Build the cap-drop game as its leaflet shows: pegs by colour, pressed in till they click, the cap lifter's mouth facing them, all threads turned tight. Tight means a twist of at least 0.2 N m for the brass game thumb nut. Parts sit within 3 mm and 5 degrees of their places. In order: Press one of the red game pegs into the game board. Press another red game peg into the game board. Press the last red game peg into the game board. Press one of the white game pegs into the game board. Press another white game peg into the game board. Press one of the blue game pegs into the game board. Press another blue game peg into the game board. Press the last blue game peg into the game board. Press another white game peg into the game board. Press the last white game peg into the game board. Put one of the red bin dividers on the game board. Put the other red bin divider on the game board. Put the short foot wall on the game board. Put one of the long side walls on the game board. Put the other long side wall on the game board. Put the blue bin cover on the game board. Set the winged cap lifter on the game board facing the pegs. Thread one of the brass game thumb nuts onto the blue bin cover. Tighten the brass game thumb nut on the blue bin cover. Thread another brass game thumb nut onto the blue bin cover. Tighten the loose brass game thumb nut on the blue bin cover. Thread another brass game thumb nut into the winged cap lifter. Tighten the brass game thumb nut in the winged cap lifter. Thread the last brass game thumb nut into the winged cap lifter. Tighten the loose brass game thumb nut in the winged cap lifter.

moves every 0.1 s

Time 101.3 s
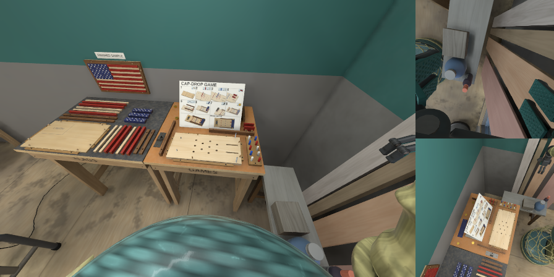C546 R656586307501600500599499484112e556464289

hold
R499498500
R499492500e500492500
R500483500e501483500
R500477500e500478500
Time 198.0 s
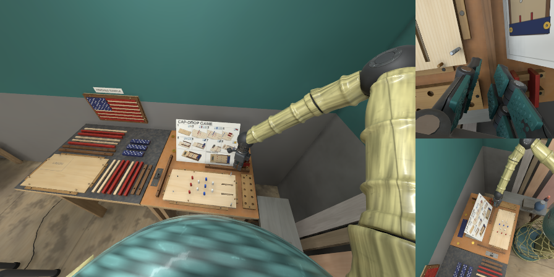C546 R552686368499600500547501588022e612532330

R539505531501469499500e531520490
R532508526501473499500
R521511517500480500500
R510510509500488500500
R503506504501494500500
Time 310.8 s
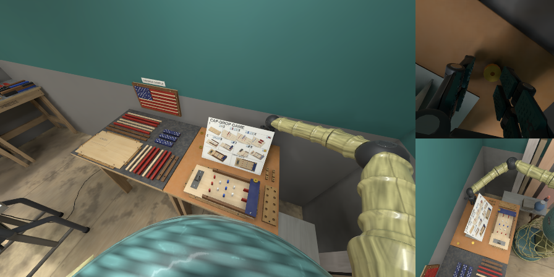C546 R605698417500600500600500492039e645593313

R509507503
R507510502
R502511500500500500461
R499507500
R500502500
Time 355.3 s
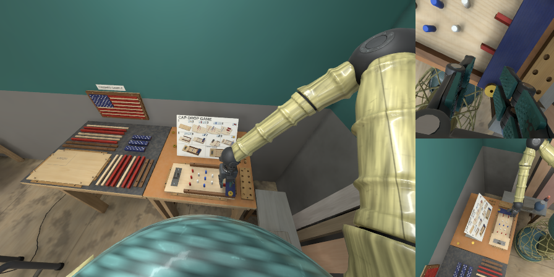C546 R526677333500600500600500508039e601525332

Re462473501
Re471480500
hold
hold
hold
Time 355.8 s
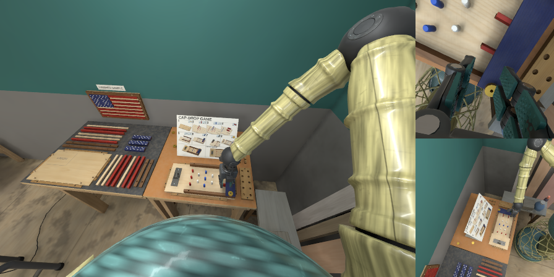C546 R526677333500600500600500508039e590517332

B500500502
B501500510
B503500522
B505500535
R499501501 B506500546
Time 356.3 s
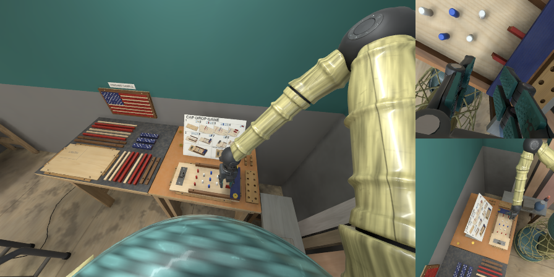C546 R526677333500600500600500508039e592517330

B507500557
R498500500 B508501565
R498499500500499500500 B509501572
B510501575
B511501577
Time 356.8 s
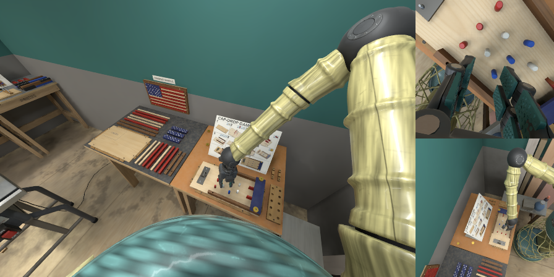C546 R526677333500600500600500509039e593517329

B511501577
B510501574
B509501568
B508501561
B507500552
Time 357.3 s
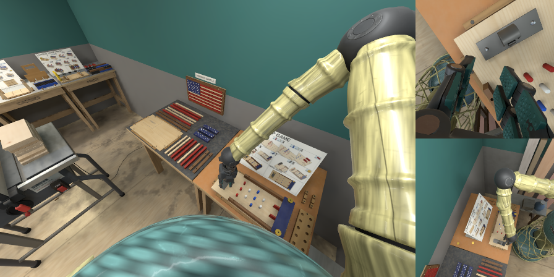C546 R526677333500600500600500509039e592517330

B505500540
R501500499 B504500528
B503500515
R502500499500501500500
hold
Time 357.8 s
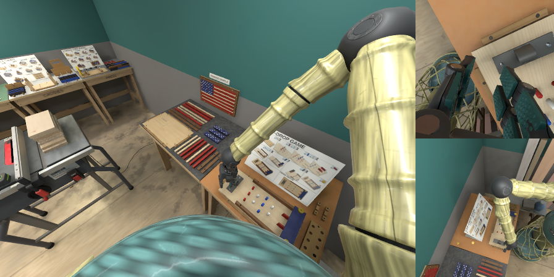C546 R526677333500600500600500508039e590517332

hold
hold
hold
R504502511500495500500
R509504522500488500500
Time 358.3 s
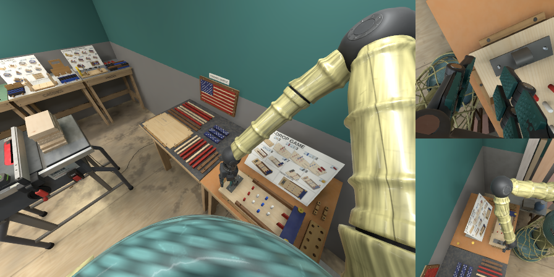C546 R528677336500600500599500513039e590517332

R514507534500482500500e511508500
R517509543500478500500e518514501
R519510547500476500500e521519502
R520510547501475500500e524521501
R519510548501475500500e525524501
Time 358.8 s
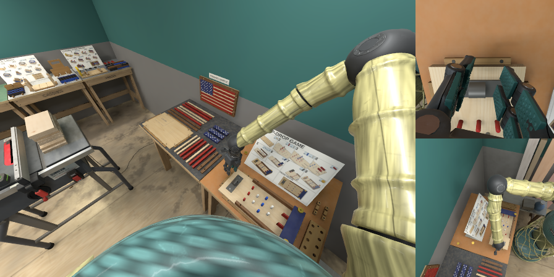C546 R537682359500600499585500553039e600525333

R519509548501475500500e523526501
R519509548501475500500e520527502
R519510547501475500500e518528502
R519510548501474500500e516530502
R519510547501475500500e513530502
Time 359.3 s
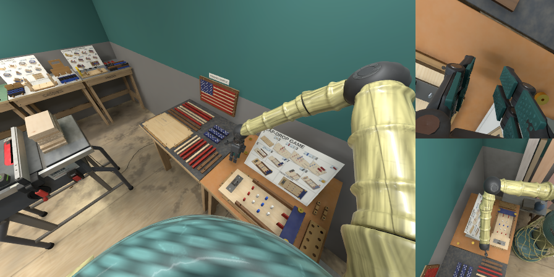C546 R548688385500600499551501586039e611541334

R519510548501475500500e510530503
R520510547501476500500e508530503
R521509547501483500500e503528504
R522508545501491500500e501527504
R525507544e499524504
